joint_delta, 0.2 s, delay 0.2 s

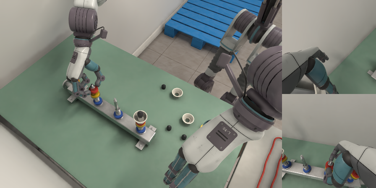R joints 102 54 -106 97 77 -32 50, 757 -198 146, -12 38 -92, 99 13 -7, 16, tips 25 32 134, 26 81 136, 9 56 81. L joints 66 43 -34 112 43 -95 39, 729 242 323, 0 0 -100, -100 0 0, 119, tips 21 13 152, 30 -130 154, 6 -130 154. Torso joints 522. Base. Camera 900 271 794, -35 -43 -83, -77 64 -2

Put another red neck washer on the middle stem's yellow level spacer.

R487494495491488516505499t501500500i500501500m500500501 B500500500
